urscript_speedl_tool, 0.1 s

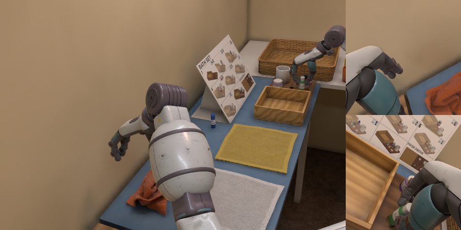R 548 798 1597, 1 100 0, -88 0 48, 19, tips 21 38 153, 30 77 154, 6 78 155. L -149 659 893, 0 100 0, 92 0 -40, 119, tips 22 14 152, 30 -130 154, 6 -130 154. Camera 1693, -4 50 86, 100 8 0

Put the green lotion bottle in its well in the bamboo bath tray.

speedl(in_tool([-0.004, -0.003, 0.011, 0.00, 0.00, 0.00]), a=5) # right
rq_move(245) # right
set_thumb([0.000, 0.000, 0.000]) # right
set_index([0.000, 0.000, 0.000]) # right
set_middle([0.000, 0.000, 0.000]) # right
speedl(in_tool([0.000, 0.000, 0.000, 0.00, 0.00, 0.00]), a=5) # left
rq_move(0) # left
set_thumb([0.000, 0.000, 0.000]) # left
set_index([0.000, 0.000, 0.000]) # left
set_middle([0.000, 0.000, 0.000]) # left
